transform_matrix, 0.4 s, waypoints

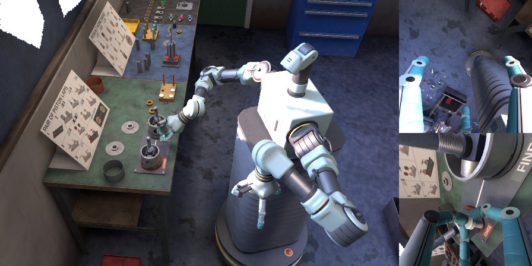R 530 -254 92, 73 -5 -68, -53 58 -62, 11, tips 0 -3 129, 17 8 131, -17 8 131. L 305 368 385, 0 0 -100, 72 -70 0, 142, tips 0 82 147, 71 -41 147, -71 -41 147. Base. Camera 660 926 1390, -18 -65 -73, -97 25 2
right matrix: -0.427 -0.534 0.730 0.530 -0.814 0.578 -0.054 -0.254 -0.393 -0.618 -0.682 0.092; gripper: 0.011; thumb: 0.000 -0.003 0.129; index: 0.017 0.008 0.131; middle: -0.017 0.008 0.131
left matrix: 0.698 0.716 0.000 0.305 0.716 -0.698 0.000 0.368 0.000 0.000 -1.000 0.385; gripper: 0.142; thumb: 0.000 0.082 0.147; index: 0.071 -0.041 0.147; middle: -0.071 -0.041 0.147
base: 0.000 0.000 0.000

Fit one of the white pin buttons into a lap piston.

right matrix: -0.927 -0.193 0.323 0.540 -0.208 0.978 -0.013 -0.254 -0.313 -0.079 -0.946 0.087; gripper: 0.000; thumb: 0.000 -0.001 0.127; index: 0.008 0.005 0.126; middle: -0.008 0.005 0.125
left matrix: 0.698 0.716 -0.001 0.305 0.716 -0.698 -0.008 0.368 -0.006 0.005 -1.000 0.385
base: 0.000 0.000 -0.001
